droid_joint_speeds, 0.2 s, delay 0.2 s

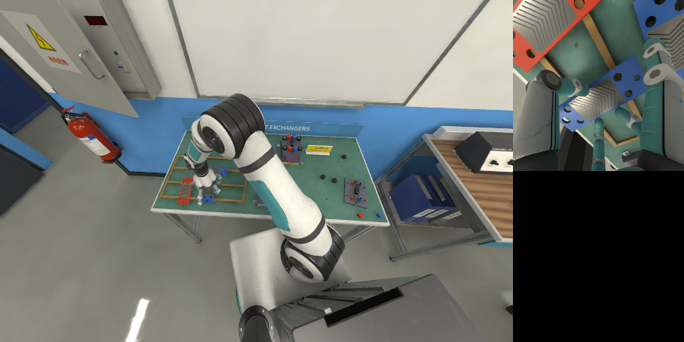R joints -33 40 105 0 36 137, 502 282 46, 0 0 -100, -24 -97 1, 55, tips 0 -35 138, 97 -32 141, 20 29 139, -20 29 139, -99 -32 140. Torso joints 692. Base. Camera 12 169 828, 56 -16 -82, -27 -96 0

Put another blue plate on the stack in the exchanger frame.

[0.16, -0.51, 0.31, -0.01, 0.20, -1.34, 0.75, 0.000, 0.005, -0.002, -0.012, 0.004, 0.007, -0.003, -0.005, 0.000, 0.003, -0.005, -0.003, 0.014, 0.009, 0.007, -0.001, 0.000, 0.000, 0.00]
